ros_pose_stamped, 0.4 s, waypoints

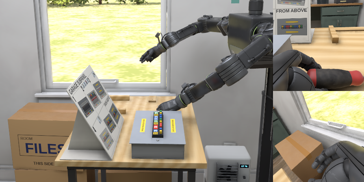R 519 -401 190, 72 34 -60, 26 -94 -22, 18, tips 13 24 104, 20 54 105, 5 55 105, -8 34 56, -18 33 50. L 496 36 17, 12 -61 -78, -99 -15 -3, 22, tips 11 -24 104, 20 -60 106, 5 -57 103, -8 -36 47, -18 -35 43. Base. Camera 861 1698 619, -14 -95 -27, -99 15 -1
right_pose: {position: {x: 0.5187, y: -0.4009, z: 0.1905}, orientation: {x: -0.893, y: -0.070, z: -0.417, w: 0.157}}
right_gripper: {position: 0.0179}
right_thumb: {thumb_x: 0.0125, thumb_y: 0.0241, thumb_z: 0.1042}
right_index: {index_x: 0.0200, index_y: 0.0541, index_z: 0.1053}
right_middle: {middle_x: 0.0051, middle_y: 0.0551, middle_z: 0.1052}
right_ring: {ring_x: -0.0083, ring_y: 0.0337, ring_z: 0.0557}
right_little: {little_x: -0.0180, little_y: 0.0327, little_z: 0.0502}
left_pose: {position: {x: 0.4964, y: 0.0360, z: 0.0174}, orientation: {x: 0.712, y: -0.620, z: 0.259, w: 0.202}}
left_gripper: {position: 0.0220}
left_thumb: {thumb_x: 0.0109, thumb_y: -0.0237, thumb_z: 0.1044}
left_index: {index_x: 0.0202, index_y: -0.0596, index_z: 0.1063}
left_middle: {middle_x: 0.0054, middle_y: -0.0569, middle_z: 0.1029}
left_ring: {ring_x: -0.0083, ring_y: -0.0363, ring_z: 0.0469}
left_little: {little_x: -0.0180, little_y: -0.0347, little_z: 0.0426}
base: {forward: 0.0000, left: 0.0000, turn_left: 0.000}

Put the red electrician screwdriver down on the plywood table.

right_pose: {position: {x: 0.5186, y: -0.4009, z: 0.1905}, orientation: {x: -0.893, y: -0.070, z: -0.417, w: 0.156}}
right_gripper: {position: 0.0180}
right_thumb: {thumb_x: 0.0125, thumb_y: 0.0239, thumb_z: 0.1043}
right_index: {index_x: 0.0200, index_y: 0.0536, index_z: 0.1048}
right_little: {little_x: -0.0179, little_y: 0.0325, little_z: 0.0501}
left_pose: {position: {x: 0.4963, y: 0.0360, z: 0.0177}, orientation: {x: 0.712, y: -0.620, z: 0.259, w: 0.202}}
left_gripper: {position: 0.0474}
left_thumb: {thumb_x: 0.0121, thumb_y: -0.0086, thumb_z: 0.1045}
left_index: {index_x: 0.0202, index_y: -0.0708, index_z: 0.1053}
left_middle: {middle_x: 0.0054, middle_y: -0.0734, middle_z: 0.1047}
left_ring: {ring_x: -0.0083, ring_y: -0.0347, ring_z: 0.0500}
left_little: {little_x: -0.0176, little_y: -0.0332, little_z: 0.0456}
base: {forward: 0.0000, left: 0.0001, turn_left: 0.000}
